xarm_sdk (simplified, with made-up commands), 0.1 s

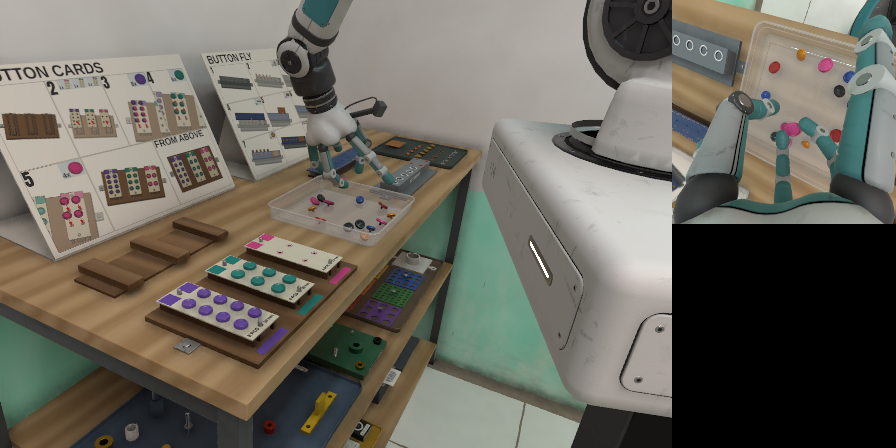R 342 -523 84, -36 -25 -90, 74 50 -44, 35, tips 0 -22 145, 105 -34 136, 18 21 146, -18 21 146, -104 -34 136. Base. Camera 264 410 393, 9 -91 -41, -99 -13 8
arm.set_servo_cartesian([341.7, -523.5, 84.3, -153.8, 0.1, 124.2])
arm.set_gripper_position(189)
arm.move_thumb(0.0, -22.2, 145.2)
arm.move_index(104.5, -33.9, 136.3)
arm.move_middle(17.7, 20.8, 146.2)
arm.move_ring(-17.8, 20.6, 146.3)
arm.move_little(-103.8, -34.1, 136.4)
base.move(0.0, 0.0, 0.0)

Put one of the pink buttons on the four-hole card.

arm.set_servo_cartesian([346.0, -474.9, 83.8, -157.4, -0.1, 132.2])
arm.set_gripper_position(169)
arm.move_thumb(0.0, -22.5, 145.0)
arm.move_index(104.5, -34.1, 136.5)
arm.move_middle(14.3, 20.1, 145.4)
arm.move_ring(-14.3, 19.6, 145.4)
arm.move_little(-103.5, -34.1, 136.7)
